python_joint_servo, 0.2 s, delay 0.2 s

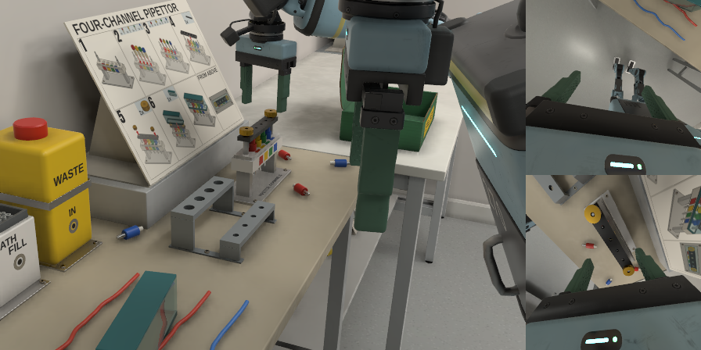R joints 110 80 -71 98 -89 105 141, 438 -510 176, 0 -1 -100, 85 -53 0, 75. L joints 6 129 59 130 -41 89 -114, 291 222 326, 0 0 -100, 0 -100 0, 110. Torso joints 423. Base. Camera 330 660 502, 8 -92 -38, -99 -10 4
right.servo_j([1.917, 1.390, -1.235, 1.712, -1.559, 1.826, 2.454])
right.gripper.move(0.075)
left.servo_j([0.106, 2.249, 1.035, 2.266, -0.714, 1.549, -1.988])
left.gripper.move(0.110)
torso.move(0.423)
base.move(0.000, 0.000, 0.000)

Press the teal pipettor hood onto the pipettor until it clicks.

right.servo_j([1.896, 1.228, -1.206, 1.855, -1.537, 1.837, 2.081])
